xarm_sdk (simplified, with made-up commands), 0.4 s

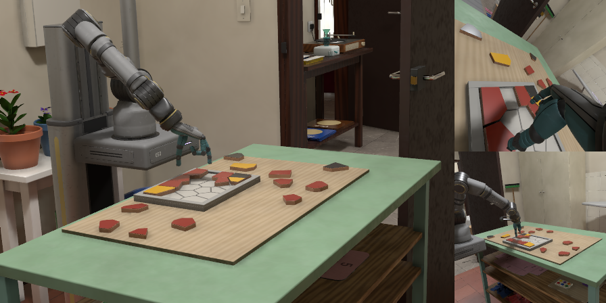R 390 -167 78, 2 1 -100, 84 54 2, 49, tips 13 -3 105, 12 81 105, 5 36 62. Base. Camera 1456 -1722 552, -51 83 -23, 86 52 -4
arm.set_servo_cartesian([390.0, -166.5, 77.7, 179.1, 0.2, 122.9])
arm.set_gripper_position(514)
arm.move_thumb(12.8, -2.8, 104.6)
arm.move_index(12.2, 80.6, 105.1)
arm.move_middle(5.5, 36.4, 61.8)
base.move(0.0, 0.0, 0.0)

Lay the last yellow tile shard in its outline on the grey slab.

arm.set_servo_cartesian([412.9, -28.5, 75.6, 179.0, 0.0, 164.0])
arm.set_gripper_position(517)
arm.move_thumb(12.8, -3.0, 104.6)
arm.move_index(12.2, 80.3, 105.1)
arm.move_middle(5.5, 36.6, 61.7)
base.move(0.0, -0.1, 0.0)
